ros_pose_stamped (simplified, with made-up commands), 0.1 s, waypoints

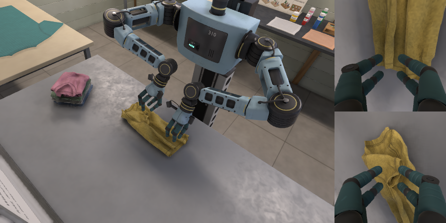R 391 -78 75, 37 -18 -91, -82 40 -42, 28, tips 18 -22 131, 19 22 131, -19 22 131, -19 -22 131. L 425 117 61, 42 -1 -91, -91 1 -42, 27, tips 19 22 131, 19 -21 131, -19 -21 131, -19 21 131. Base. Camera 886 377 787, -56 -38 -74, -63 77 9
right_pose: {position: {x: 0.3908, y: -0.0776, z: 0.0749}, orientation: {x: -0.516, y: 0.830, z: -0.181, w: 0.112}}
right_gripper: {position: 0.0283}
right_thumb: {thumb_x: 0.0183, thumb_y: -0.0221, thumb_z: 0.1313}
right_index: {index_x: 0.0186, index_y: 0.0225, index_z: 0.1313}
right_middle: {middle_x: -0.0186, middle_y: 0.0220, middle_z: 0.1309}
right_ring: {ring_x: -0.0186, ring_y: -0.0223, ring_z: 0.1311}
left_pose: {position: {x: 0.4251, y: 0.1165, z: 0.0609}, orientation: {x: -0.688, y: 0.693, z: -0.154, w: 0.150}}
left_gripper: {position: 0.0267}
left_thumb: {thumb_x: 0.0189, thumb_y: 0.0216, thumb_z: 0.1314}
left_index: {index_x: 0.0186, index_y: -0.0213, index_z: 0.1308}
left_middle: {middle_x: -0.0186, middle_y: -0.0210, middle_z: 0.1307}
left_ring: {ring_x: -0.0186, ring_y: 0.0212, ring_z: 0.1311}
base: {forward: 0.0000, left: 0.0000, turn_left: 0.000}

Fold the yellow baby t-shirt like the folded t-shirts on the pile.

right_pose: {position: {x: 0.3843, y: -0.0776, z: 0.1013}, orientation: {x: -0.559, y: 0.816, z: -0.122, w: 0.085}}
right_gripper: {position: 0.0286}
right_thumb: {thumb_x: 0.0184, thumb_y: -0.0219, thumb_z: 0.1313}
right_index: {index_x: 0.0186, index_y: 0.0241, index_z: 0.1309}
right_middle: {middle_x: -0.0186, middle_y: 0.0226, middle_z: 0.1316}
right_ring: {ring_x: -0.0186, ring_y: -0.0228, ring_z: 0.1315}
left_pose: {position: {x: 0.4185, y: 0.1166, z: 0.0879}, orientation: {x: -0.696, y: 0.702, z: -0.106, w: 0.106}}
left_gripper: {position: 0.0268}
left_thumb: {thumb_x: 0.0189, thumb_y: 0.0222, thumb_z: 0.1314}
left_index: {index_x: 0.0186, index_y: -0.0218, index_z: 0.1309}
left_middle: {middle_x: -0.0186, middle_y: -0.0215, middle_z: 0.1306}
left_ring: {ring_x: -0.0186, ring_y: 0.0218, ring_z: 0.1306}
base: {forward: -0.0002, left: -0.0010, turn_left: 0.000}
